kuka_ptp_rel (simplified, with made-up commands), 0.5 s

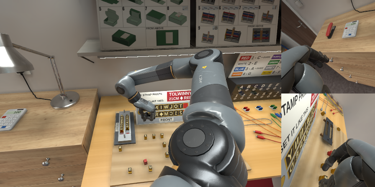R joints 60 92 -83 93 -85 105 -21, 362 -444 973, -14 12 -98, -87 -49 6, 7, tips 17 30 124, 25 63 125, 6 44 74, -13 40 66. L joints 42 56 -21 124 51 -99 50, 569 208 1183, 0 0 -100, -100 0 0, 96, tips 17 13 122, 29 -106 123, 6 -107 125, -18 -107 121. Torso joints 726. Base. Head -51 38. Camera 105 -68 1494, 50 -61 -61, -78 -63 0

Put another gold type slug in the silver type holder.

R: PTP_REL {A1 -6.47, A2 20.53, A3 -2.22, A4 12.73, A5 -8.16, A6 -12.37, A7 -13.58}
R: GRIP(6.7)
L: PTP_REL {A1 0.05, A2 -0.02, A3 -0.05, A4 0.01, A5 -0.02, A6 -0.04, A7 0.04}
